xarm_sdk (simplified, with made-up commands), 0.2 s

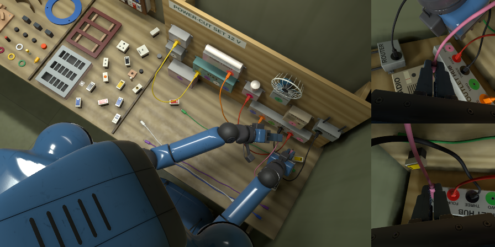R 551 -324 94, 75 -20 -63, 4 97 -26, 10. L 548 -239 200, 50 -75 -44, 0 50 -86, 10. Base. Camera 94 -121 1530, 23 15 -96, 53 -85 -1
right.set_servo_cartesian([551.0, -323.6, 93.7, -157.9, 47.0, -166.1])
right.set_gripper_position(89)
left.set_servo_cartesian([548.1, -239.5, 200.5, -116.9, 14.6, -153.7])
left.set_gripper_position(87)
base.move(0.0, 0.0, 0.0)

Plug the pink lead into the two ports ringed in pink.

right.set_servo_cartesian([564.7, -324.9, 93.3, -157.8, 47.0, -164.4])
right.set_gripper_position(0)
left.set_servo_cartesian([563.9, -247.5, 199.1, -116.6, 14.8, -153.8])
left.set_gripper_position(0)
base.move(0.1, 0.0, 0.0)
